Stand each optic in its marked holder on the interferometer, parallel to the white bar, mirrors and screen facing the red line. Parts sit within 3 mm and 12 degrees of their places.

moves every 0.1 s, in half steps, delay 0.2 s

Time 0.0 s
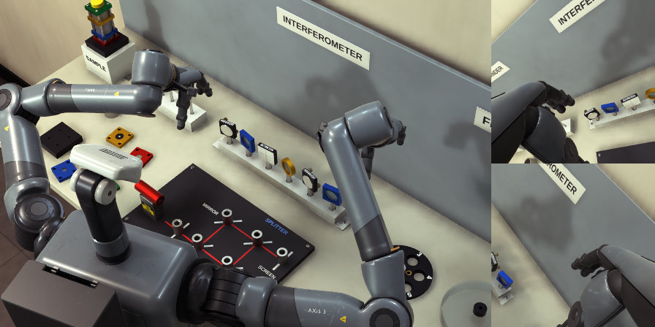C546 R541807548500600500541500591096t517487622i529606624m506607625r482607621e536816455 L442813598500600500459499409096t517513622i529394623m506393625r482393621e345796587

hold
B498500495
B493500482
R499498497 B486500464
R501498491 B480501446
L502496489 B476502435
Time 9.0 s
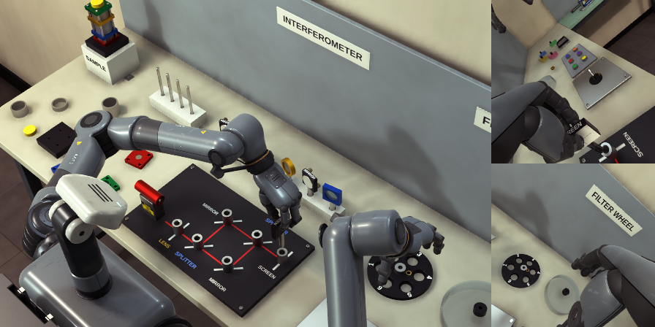C546 R546808482500600500570500572096t517487622i529606623m506607625r482607621e510816396 L488850540502600499428502569006t516464623i524442624m506443624r487458557e388819586

hold
L501498498
hold
hold
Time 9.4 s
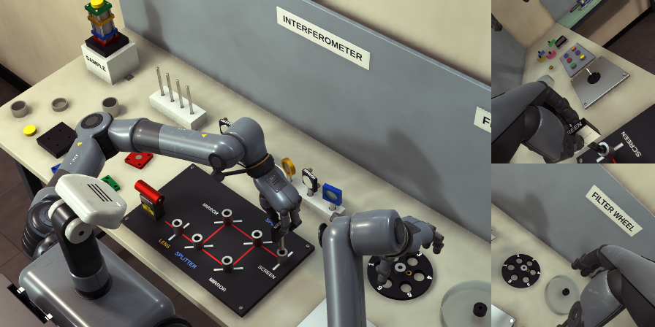C546 R546808482500600500570500572096t517487622i529606623m506607625r482607621e510816396 L488852540502600499428502569006t516464623i524442624m506443624r487458557e388820586

hold
L497500501498502499500
L497504501494506498500
L497508501494506498500e494504501
L497510501
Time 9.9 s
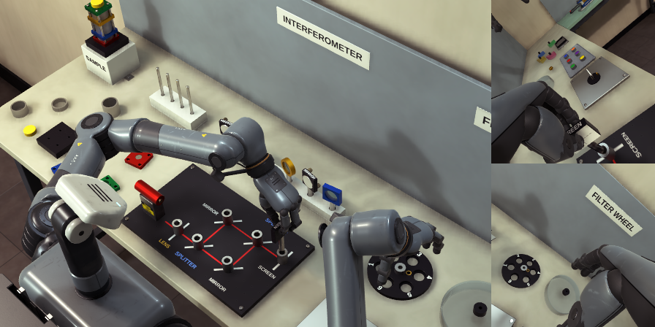C546 R546808482500600500570500572096t517487622i529606623m506607625r482607621e510816396 L488852540502600498429503570006t516464623i524442624m506443624r487458557e388820586

L499510502
L500510500
L500510500
L500510500t506470486i498519492r500499499
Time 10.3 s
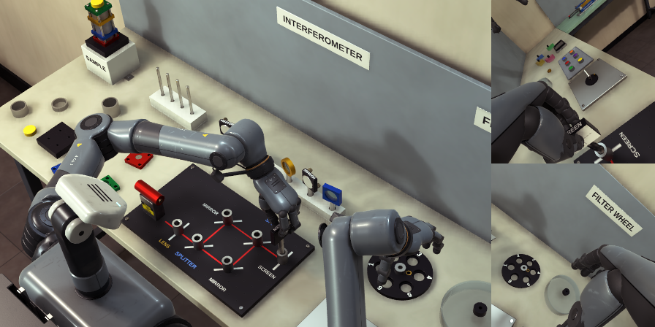C546 R546808482500600500570500572096t517487622i529606623m506607625r482607621e510816396 L488854540503600495430505571006t516464623i524442624m506443624r487458557e387821586

L498510499
L498510499
L500512500
L500512500
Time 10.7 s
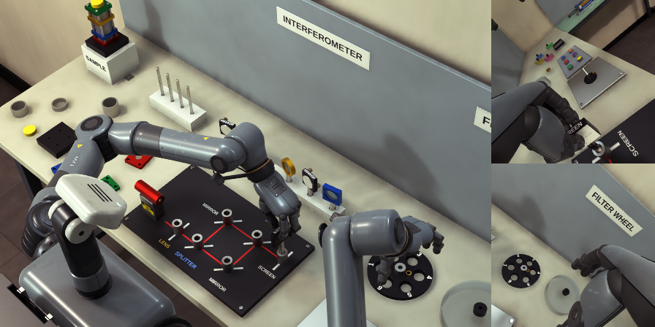C546 R546808482500600500570500572096t517487622i529606623m506607625r482607621e510816396 L488857540503600495430505571006t517465623i524442625m506443624r486457556e387822586

L500512500
L500510500
L498510499
L498510499t504475489i499515493m500512494
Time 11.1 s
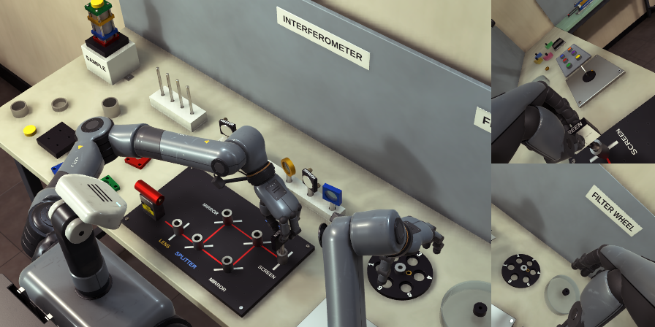C546 R546808482500600500570500572096t517487622i529606623m506607625r482607621e510816396 L488859540503600495430505571006t517465623i524442625m506443624r486457556e387823586

L500508500t501490497i500506498m500505498
L500504500t500501500i500499500m500499500
Lt500501500i500499500m500499500
Lt500501500i500498500m500498500
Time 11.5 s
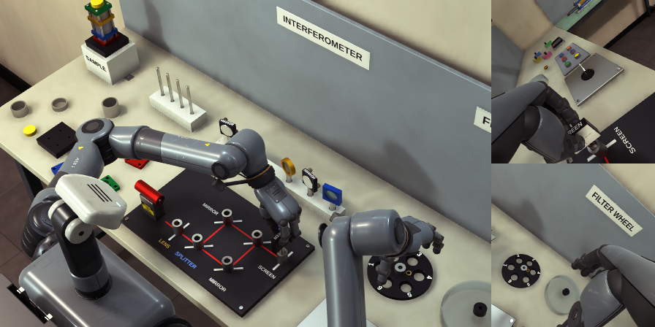C546 R546808482500600500570500572096t517487622i529606623m506607625r482607621e510816396 L488861540503600495430505571007t517466623i525442625m506443624r486457556e386824585

Lt500501500i500498500m500498500
Lt500504500i501495500m500495500r500501501
Lt500507500i501493500m500493500r500501505
L500494500t500505500m500494500r500503506
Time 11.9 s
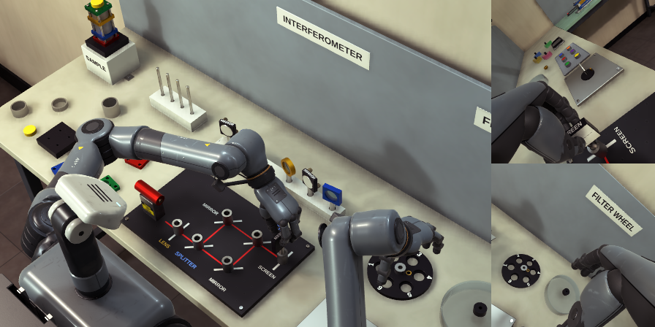C546 R546808482500600500570500572096t517487622i529606623m506607625r482607621e510816396 L488861540503600495430505571012t517468623i525439625m506440624r486457556e386824585

L500488500r500502507
L500476500m500498500r500501505
L500464500r500500504
L507462507502484501500
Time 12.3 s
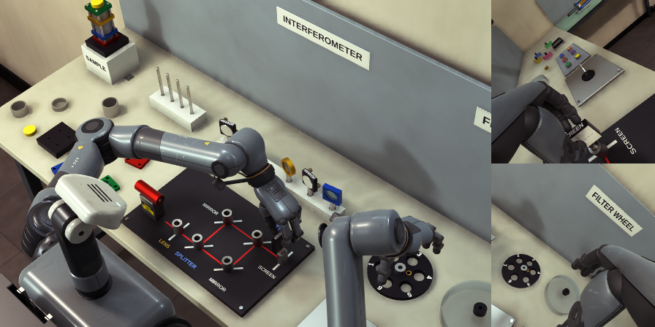C546 R546808482500600500570500572096t517487622i529606623m506607625r482607621e510816396 L488860540503600495430505571024t517473623i525432625m506433624r487460564e387824586

L517464518502460501500
L529470532502438501500
L537480545502426501500
L546488550500422500500
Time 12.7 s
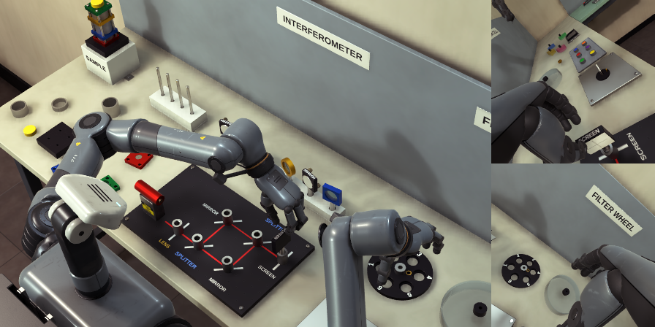C546 R546808482500600500570500572096t517487622i529606623m506607625r482607621e510816396 L490852543503600497417504556025t517474623i525432625m506432624r487460566e386820586

L551494554500420500500e525482495
L552500555502420501500
L553502557502420501500
L553508557501420503500
